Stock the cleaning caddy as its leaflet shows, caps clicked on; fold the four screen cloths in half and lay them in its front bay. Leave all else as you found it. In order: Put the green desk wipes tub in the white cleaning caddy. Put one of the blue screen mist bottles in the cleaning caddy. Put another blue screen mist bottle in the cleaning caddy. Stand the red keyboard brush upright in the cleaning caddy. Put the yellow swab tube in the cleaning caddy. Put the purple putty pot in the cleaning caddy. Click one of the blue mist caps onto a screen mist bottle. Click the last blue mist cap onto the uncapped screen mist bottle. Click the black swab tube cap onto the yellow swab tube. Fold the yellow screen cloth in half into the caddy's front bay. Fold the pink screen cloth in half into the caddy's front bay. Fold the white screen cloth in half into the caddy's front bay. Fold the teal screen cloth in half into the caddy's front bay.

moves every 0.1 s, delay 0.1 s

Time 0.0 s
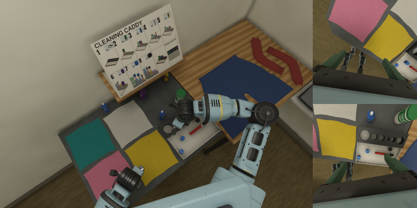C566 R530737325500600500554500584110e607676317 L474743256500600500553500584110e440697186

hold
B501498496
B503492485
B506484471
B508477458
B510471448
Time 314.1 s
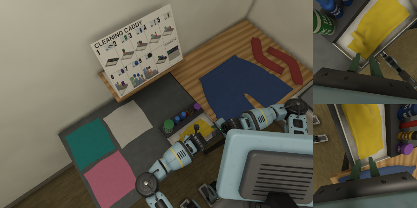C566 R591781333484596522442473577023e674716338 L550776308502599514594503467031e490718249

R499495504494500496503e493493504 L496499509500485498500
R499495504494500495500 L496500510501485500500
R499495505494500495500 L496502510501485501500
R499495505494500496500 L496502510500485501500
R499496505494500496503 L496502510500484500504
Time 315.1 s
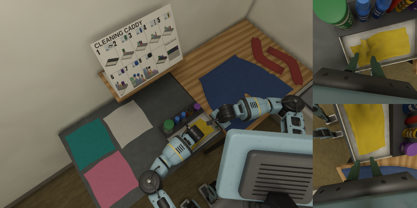C566 R590775338500600501440499580034e667712341 L546777318496599516597500523035e495721253

R498497510499500499503 L496502510501484501503e508498505
R499497510500500500500 L496501510501484500500e507499505
R498497510 L496502509500485500504
R498497510 L496501509500486500500
R498497508500500500503 L497501508501488500500
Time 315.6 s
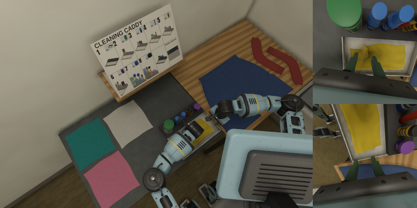C566 R589774344500600500440500580037e665711342 L543778323491599514587500550039e500721255

R499498506 L498502506501491500500
R499499504 L499501504500494500500
R500500502 L499501502500497500500
hold
hold
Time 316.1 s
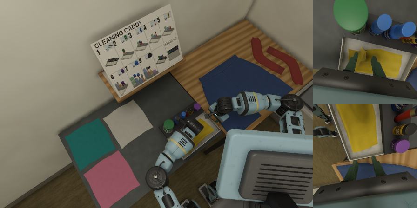C566 R588773346500600500440500580040e665711342 L542779326490599514580500561039e501721256

hold
L501503502500500501503
L501507504501500501504
L501512506
L500515508501500501500
L501516509501500501500
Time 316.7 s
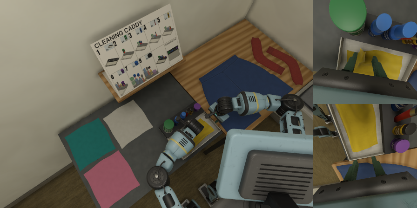C566 R588773346500600500440500580040e665711342 L543783328489598515580500560043e504723257

L501515509502500501500
L500515506
L500513504501500501503
L500510502
L500507501500500500500
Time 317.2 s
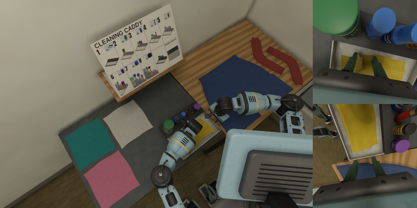C566 R588773346500600500440500580040e665711342 L543790331487598517580500560046e508727258

L500504500
hold
L500500500
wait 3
L500502500
L501503500
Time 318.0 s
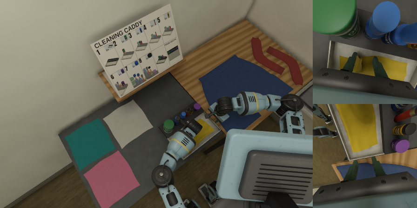C566 R588773346500600500440500580040e665711342 L543792331487598517580500560046e508727258

L501505500
L501506500
L501507499
L501507499
L500507499
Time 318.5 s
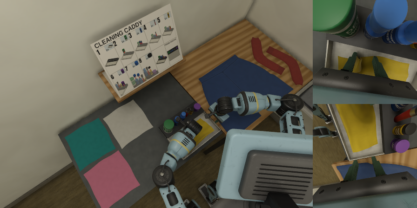C566 R588773346500600500440500580040e665711342 L543795331487598517580500560046e509729257

L500507499e500500500
L499507500
L499505500
L500504499
L500503500
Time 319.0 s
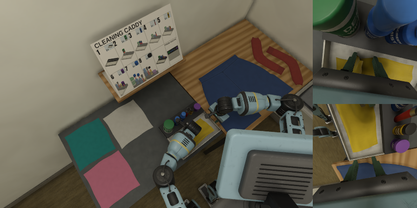C566 R588773346500600500440500580040e665711342 L543798331487598517580500560046e509730257

hold
hold
L500500500500500499497
hold
hold
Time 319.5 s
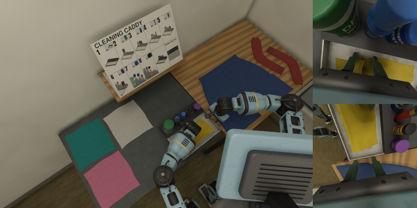C566 R588773346500600500440500580040e665711342 L543799331488598517580500560043e509730257

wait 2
L499501500
L499502500500500500503
L499503500
L500503500
L500503500500500501497
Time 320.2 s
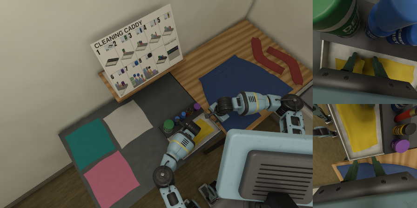C566 R588773346500600500440500580040e665711342 L543799331488598517580499560046e509730257

L500503500500500501490
hold
L499503500499500500509
hold
hold
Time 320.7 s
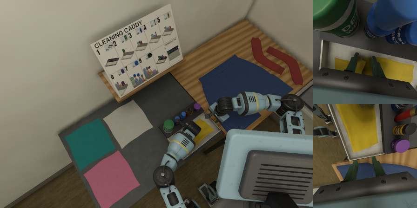C566 R588773346500600500440500580040e665711342 L543799331488598517580499560045e509730257

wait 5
L500502500500500500500
hold
hold
L500502500500500500500
hold
hold
hold
hold
L500502499500500500506
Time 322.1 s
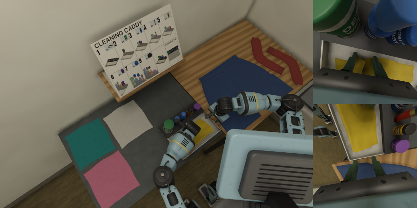C566 R588773346500600500440500580040e665711342 L543799331488598517580499560045e509731257

L499502498
L498503498500499500506
L498503498
L498502498500499500505
L497502497
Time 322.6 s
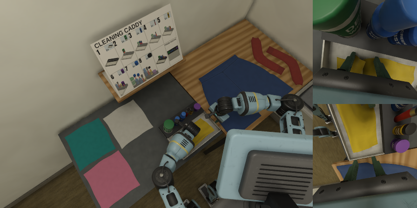C566 R588773346500600500440500580040e665711342 L542799330488598518579498561060e508731256

L497503497500499500505
L497503497
L498502497499499500505
L498503497
L498503498500499500505
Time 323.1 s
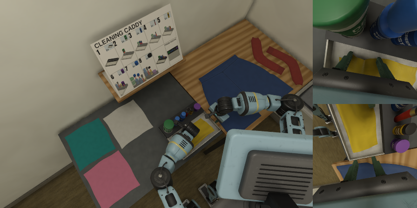C566 R588773346500600500440500580040e665711342 L541799329488598517578499562070e506731256

L497502497500499500500
L497503497500499500505
L497503498
L498502498500499500505
L497503497
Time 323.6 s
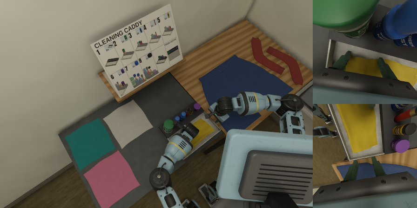C566 R588773346500600500440500580040e665711342 L540799328488598517577499563085e505731255

L498503497500499500505
L498502497499498500500
L497502497499498500505
L497503498
L498503498
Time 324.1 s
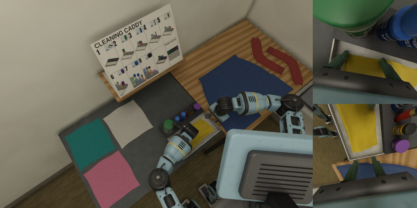C566 R588773346500600500440500580040e665711342 L539799327487598516576499565094e504731254

L499502499500500500500
L499502499
hold
hold
hold
R498497499 L500493499
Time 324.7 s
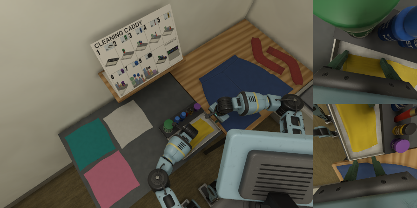C566 R588773346500600500440500580040e665711342 L539799326487598517576499565094e503731254

R496494498 L500484498499500500495
R490492495 L500475495499504500500
R485492492500500500503 L500472491498509500496
R482491490 L498470487497513499500
R479491489 L497471485497516498494e481483493
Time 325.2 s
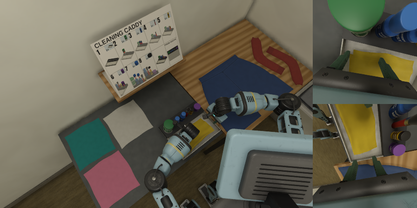C566 R582769343500600500440500580043e660711343 L539787323489598515583500556085e498726253

R478493489 L494474484497518498500e480483491
R478494488 L492478484496518498496e481486490
R479496488 L488483484496517499500
R480497489500500500503 L485488484497517500496
R481499489e481497502 L482492484497518500500
